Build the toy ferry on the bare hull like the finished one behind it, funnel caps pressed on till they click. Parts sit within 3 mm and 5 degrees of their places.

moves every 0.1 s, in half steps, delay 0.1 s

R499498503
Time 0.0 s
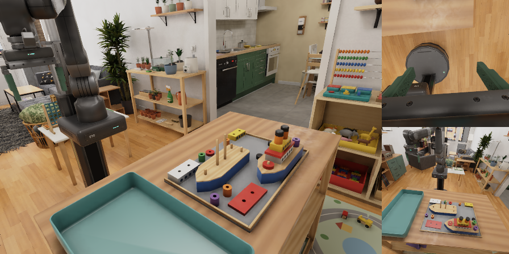C524 R386538405500600500433500426110e371449491

B503497500
B512490500
B523480500
R503504493 B533472500
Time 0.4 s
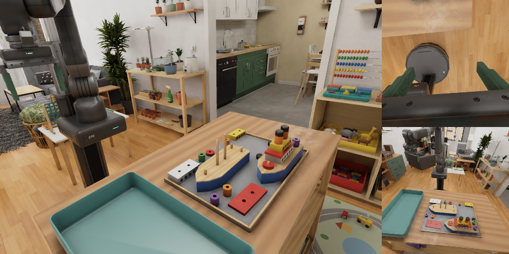C524 R387538399500600500433500426110e372449485

B539466500
B543463500
B542464500
B538467500
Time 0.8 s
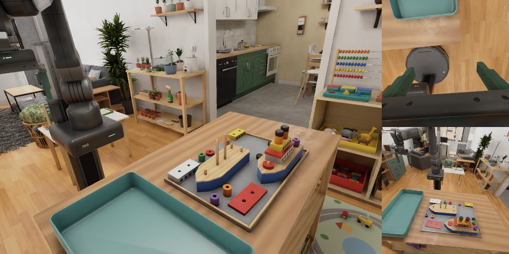C524 R390538374500600500433500426110e376449461

B531473500
B523481499
B512490499
hold
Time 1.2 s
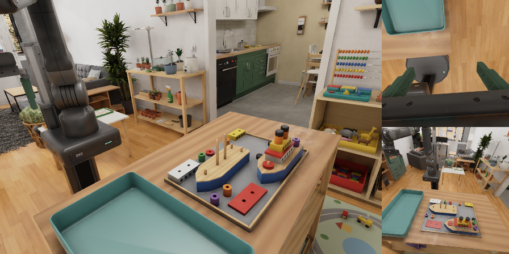C524 R392539360500600500433500426110e377449447

hold
hold
hold
hold
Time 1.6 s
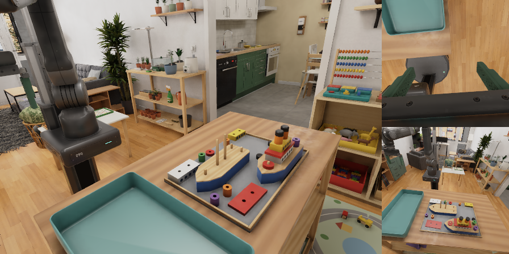C524 R392538361500600500433500426110e377449447

hold
hold
R511504514499500498500
R526510526498498497500
R545516545495496496500
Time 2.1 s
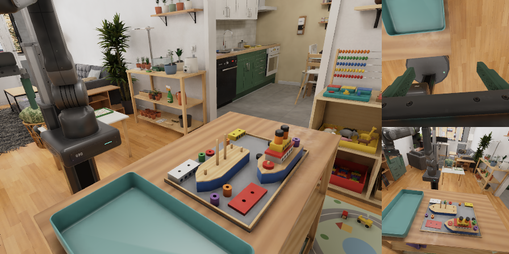C524 R394539362501600500433500426110e377449449

R559522559494496494500
R569526567493494493500
R573528570492494491500
R575530573494494490500
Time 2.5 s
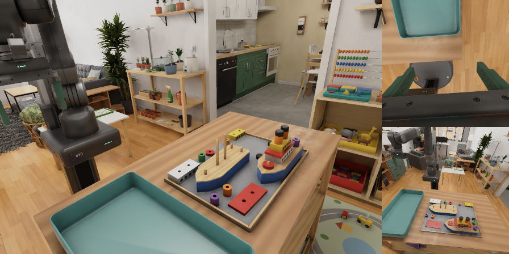C524 R407545375505600495436499423110e376447459

R575530573494494490500
R574530571494496490500
R574528571494496490500
R575528573494494490500
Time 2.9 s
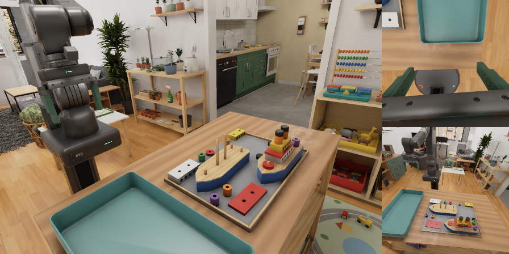C524 R424551391512599490439499421110e374446465

R577528572495494489500
R577530572495494489500
R576530570494494490500
R576528570495494492500
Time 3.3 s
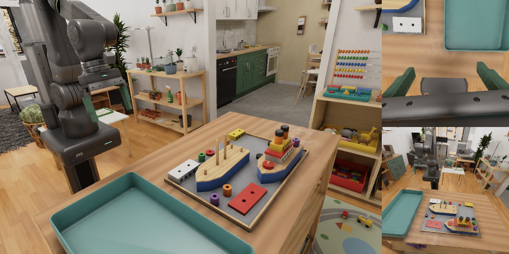C524 R441558407520597485443499418110e376446466

R577528572496494491500
R575530573495494489500
R577530572495494489500
R577530572495494489500
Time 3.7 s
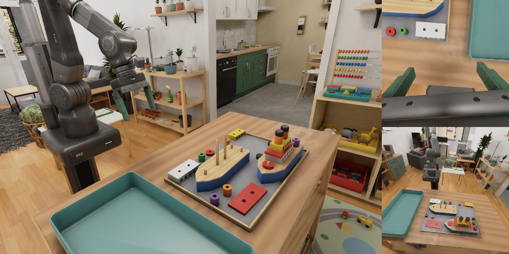C524 R458565423527595482446499416110e384447467

R577530572495494489500
R576530570495494489500
R576530570495494489500
R572528568496494491500
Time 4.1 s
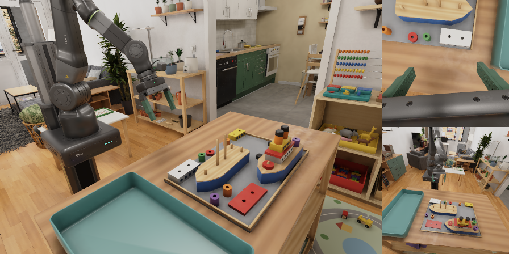C524 R475571438535591479450500414110e398450469

R566524562496494491500
R551518546497496492500
R533512529497498495500
R516506514
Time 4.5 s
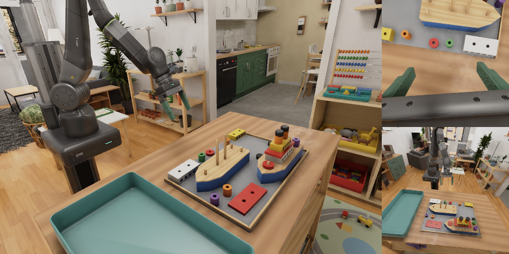C524 R487576451540589478453500412110e408453473

hold
hold
hold
hold
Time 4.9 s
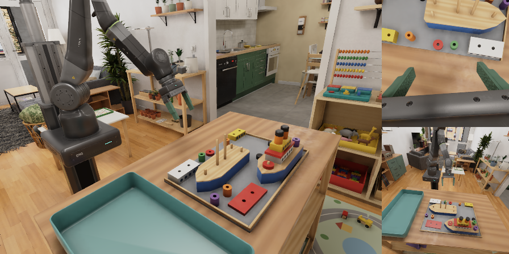C524 R489577452541588477453499412110e409454473

R499498498
R498498497
hold
hold
R497498499
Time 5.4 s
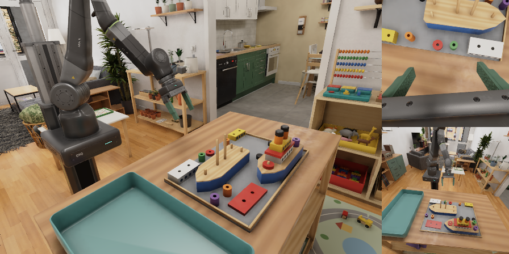C524 R489577451541588477453499412110e409454473

hold
R498500497500500500460
R502504485502500499460
R507510470501498497460
R512516448499498498460
R515524431499498498470
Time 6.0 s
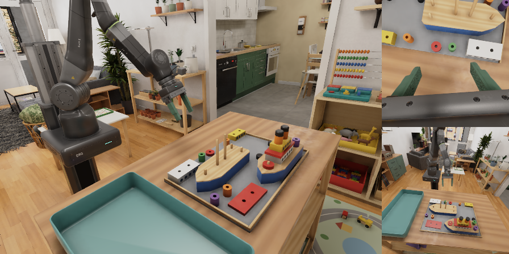C524 R490578447542588478454500411070e412455470

R520528416499496498500
R520530409499496498500
R522530408498496497500
R522530408498496497500
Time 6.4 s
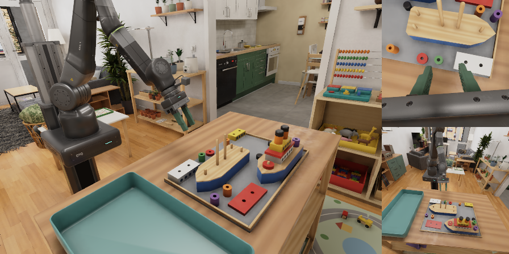C524 R494585428544587479456500410046e421461459

R522530408
R523528407499498498500
R523528407501496497500
R522528408501494497500e531532452
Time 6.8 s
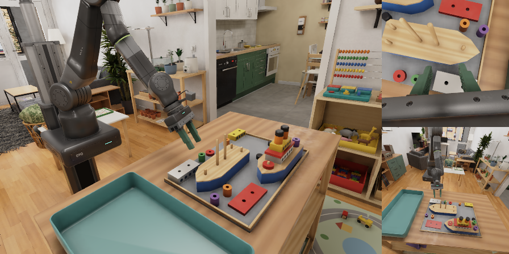C524 R499593408546586478458499409046e431468448

R522528405e518542450
R525528406503494498500
R524524408501494497500
R517526423499496498500
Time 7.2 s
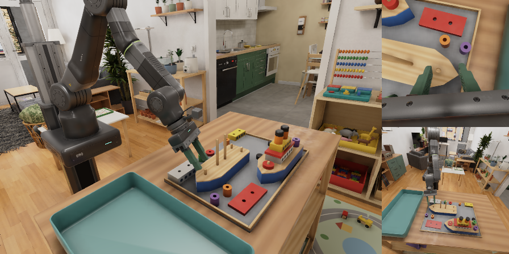C524 R504600387548585480461501408046e435477436

R512518445
R506512465499498498500
R502506485
R500500496
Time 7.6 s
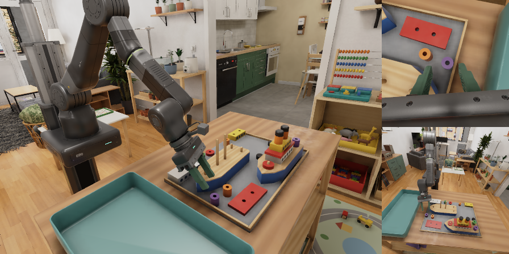C524 R507604376549585481463501407046e437482430

hold
hold
hold
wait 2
R498498504
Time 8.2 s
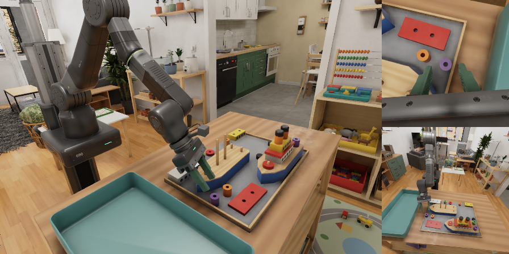C524 R507604376549585481463501407046e437482430

hold
hold
hold
R505514497
R511530495
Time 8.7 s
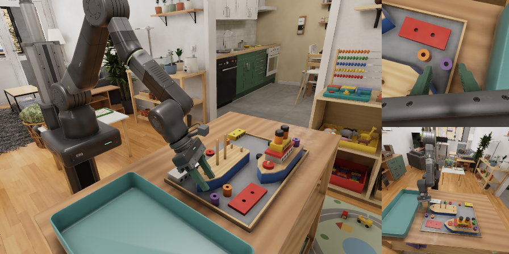C524 R508605376549585481462501407046e438483429

R516542495498500501500
R517544494
R515538493
R508526495
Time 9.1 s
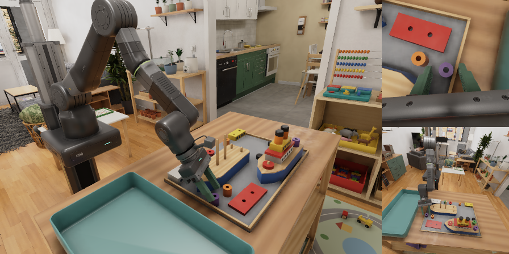C524 R512615374549585480463500407046e444490427

R503512498
hold
hold
R498496501500500500460
R498498501500500500460
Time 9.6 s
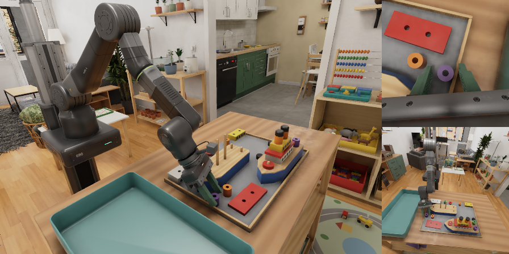C524 R512616374549585480462500407046e445492426

R498498501500500500460
hold
R498498501500500500460
hold
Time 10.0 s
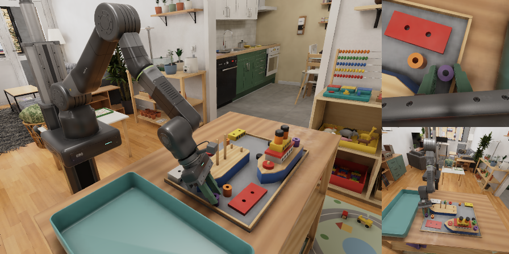C524 R512616374549585480462500407025e445492426

R498496501
R498482501
R498466501
R498444501
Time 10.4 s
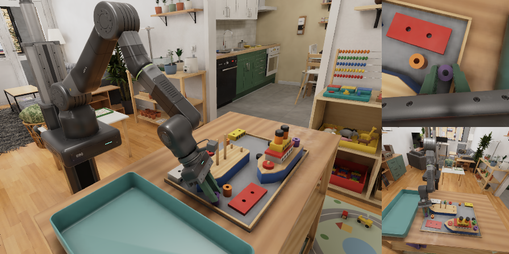C524 R512613374549585480462500407025e443489427

R499428503
R505420511
R512422526
R526436548
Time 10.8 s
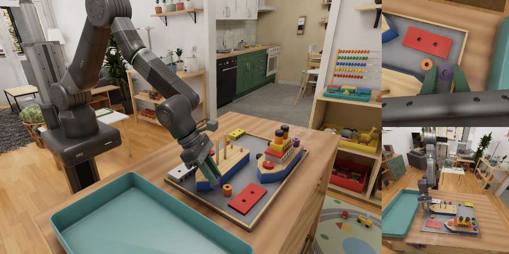C524 R514596377549585480463500407025e437480433

R536456567
R545474581
R546484587
R547488589
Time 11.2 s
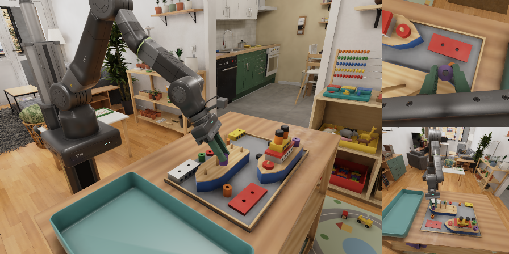C524 R523590394548585480462499407025e439477444

R547490589
R547492589
R547492589
R544494588
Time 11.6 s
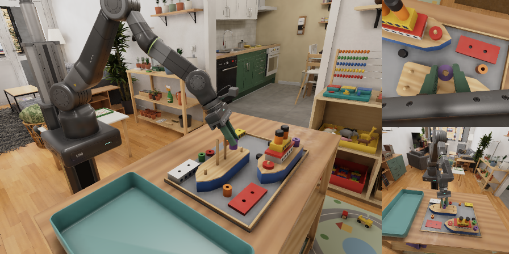C524 R534588413549585480462499407025e443477455

R544500583
R537522569
R525540550
R512542526
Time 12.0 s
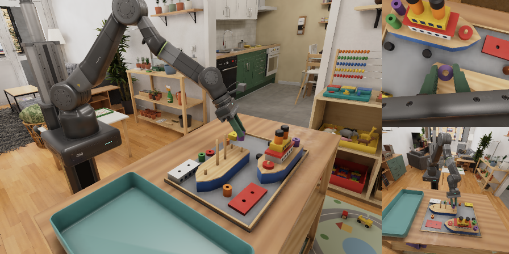C524 R543593429548585480462499407025e449482462

R500534507
R497518499
hold
hold
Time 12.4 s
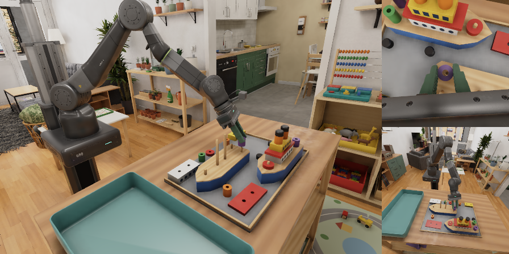C524 R543598430549585480463500407025e451485462

hold
hold
R496498498
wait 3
R497502499501500497500
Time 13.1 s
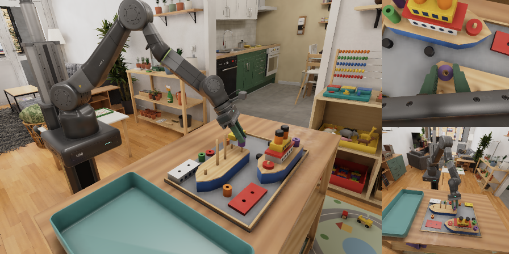C524 R543598429549585480463500407025e451485462

R497506499
R497508499501500497500
R497510499
R497512499
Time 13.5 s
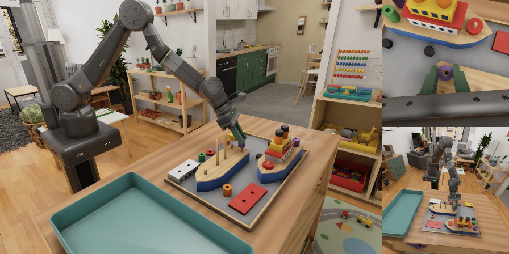C524 R543600429550584480462501407025e452486462

R497512499
R497510499
R497512499
R498512501
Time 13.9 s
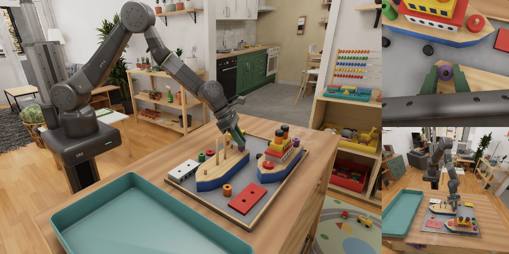C524 R543602429550584480462501407025e453488461

R498512501
R497506499
hold
hold
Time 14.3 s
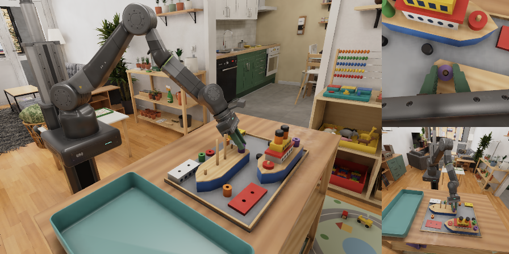C524 R543605429550584480462501407025e454489461

hold
R497498499500500500514
hold
hold
R498498501
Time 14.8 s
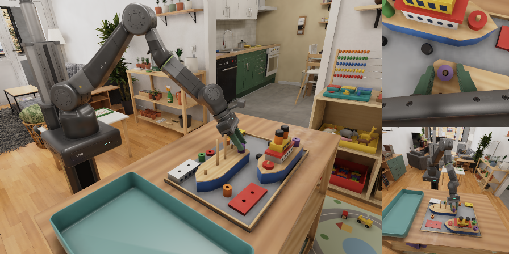C524 R543605429550584480462501407039e454489461

R498488501
R498472501
R480468510500494500500
R451476531501482502500
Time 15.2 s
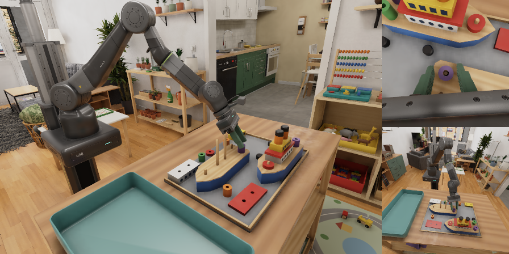C524 R542601430550584481464501407039e452486462

R426488545501474502507
R411504547499470503500
R407514533500468504500
R412514514500470504500
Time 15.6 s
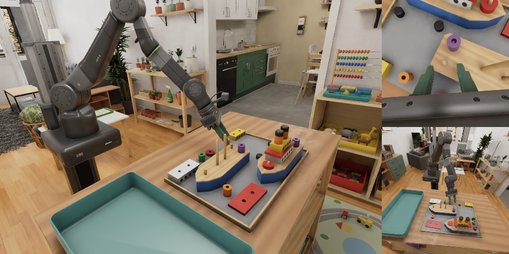C524 R524601439552585493486500401046e443476464

R416514499499472503500
R418514486499472503500
R420512475500474504500
R434510475502478503500
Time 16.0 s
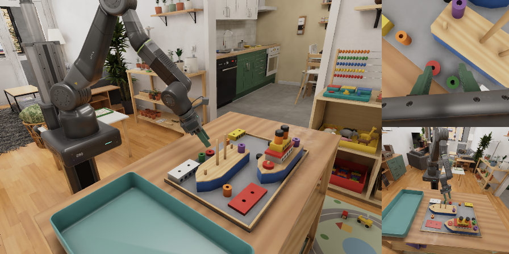C524 R506604437550586503506499400046e437471457

R453506482501484502500
R475502490
hold
R497500499500498500500
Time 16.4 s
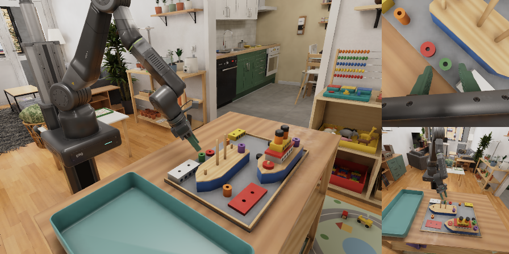C524 R500605434549587507513500401046e434470453

R498500501
hold
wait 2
R503514501
R508530502
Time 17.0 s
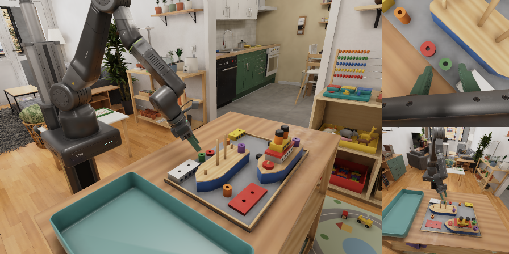C524 R500606434549587507514500401046e436472452

R515542502500502500500
R517546504
R514538503
R508524502500500500500
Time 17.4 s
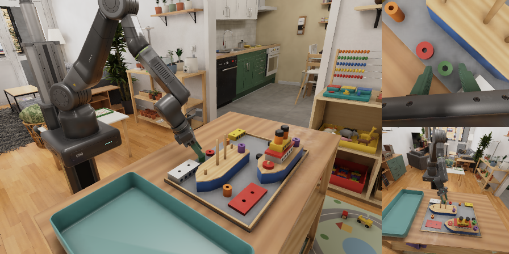C524 R504615435549587507513500401046e443479451

R503510501
R500502500
hold
R498498501500500500460
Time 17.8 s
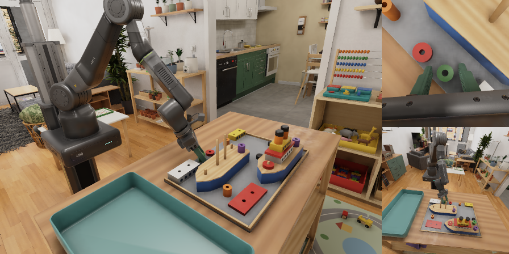C524 R505618435549587507513500401046e445480450

R498498501500500500460
R497498499500500500460
hold
R497498499500500500466
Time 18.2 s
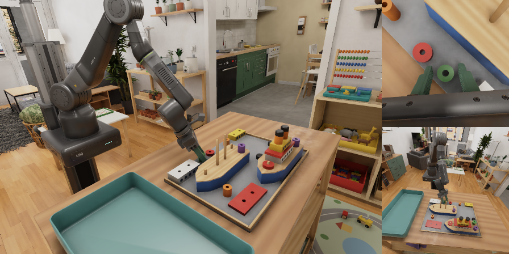C524 R505618435549587507513500401027e445480451

hold
R498496501
R498486501
R500472500
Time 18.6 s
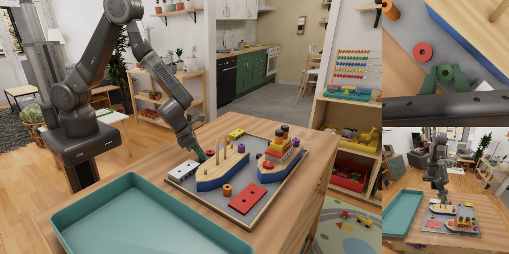C524 R505617435549587507513500401026e444479451

R517458501500506500500
R534448502500512500500
R554448503499518498500
R569450503499524498500
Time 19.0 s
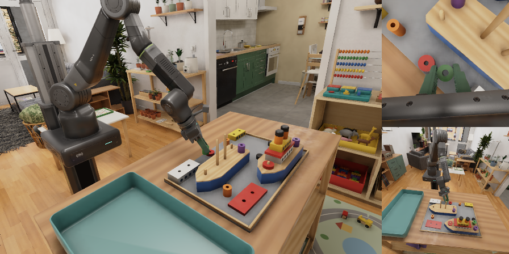C524 R512607435549587503505500400026e441475457

R577454505500526500500
R577458505499528498500
R571464504499526498500
R562474503499522498500
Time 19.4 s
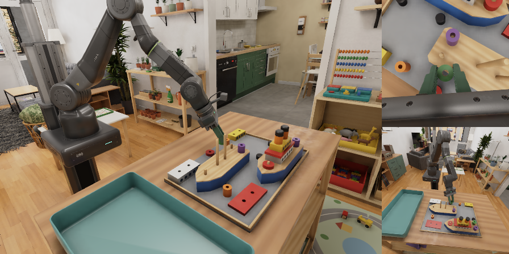C524 R530598437548587493486500401026e444477463

R537496502501514497500
R512514500502506499500
R499512498
R497504499
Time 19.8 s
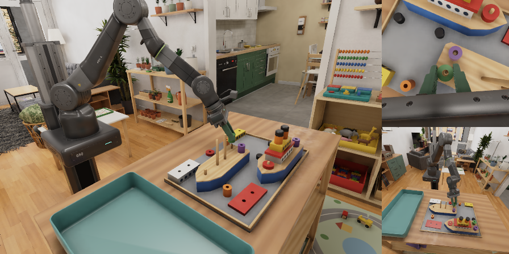C524 R535599437548587490479500402026e447480464

hold
hold
R500504500499500498500
R500512500
R498514501
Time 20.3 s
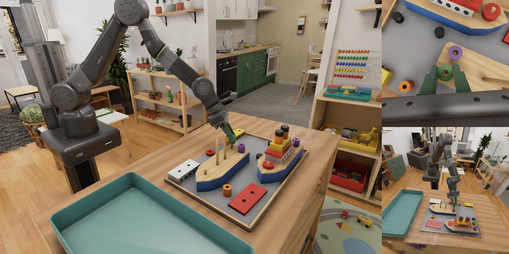C524 R535601437549587489479500402026e448482464

R497514499
R497514499
R497516499
R497516499
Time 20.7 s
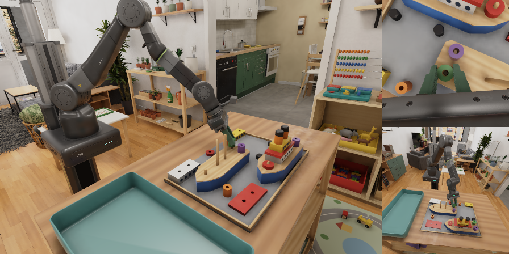C524 R535604437549587489479500402026e450484464

R497514499
R497508499
hold
hold
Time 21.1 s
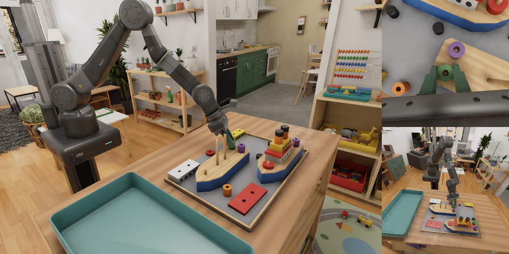C524 R535606437549587489479500402026e451485463

R497500499500502500513
hold
hold
hold
hold
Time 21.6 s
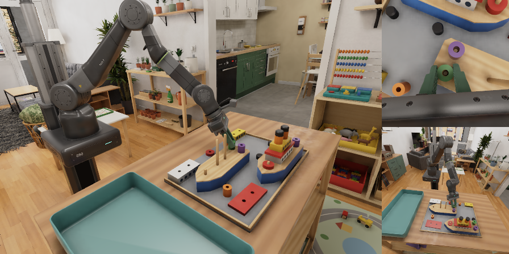C524 R535606437549587489478500402032e451485464

R498498501
R498488501
R498474501
R487462506500502500517
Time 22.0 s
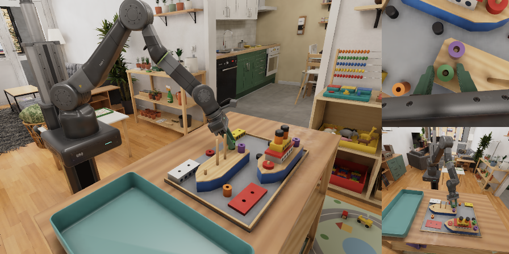C524 R535605437549587489478500402039e450484464

R470456512500510500500
R456468516500516500500
R451496520500520500500
R451516520500520500500
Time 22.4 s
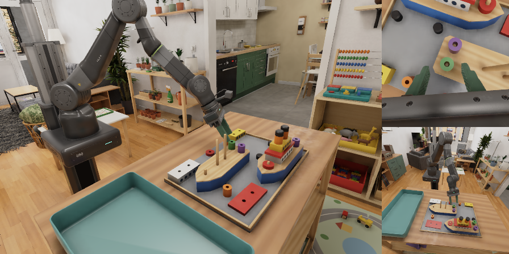C524 R529598440547587485470500405056e444477466

R450522522500518500500
R449522523502518499500
R449524523502520499500
R450524522502520499500
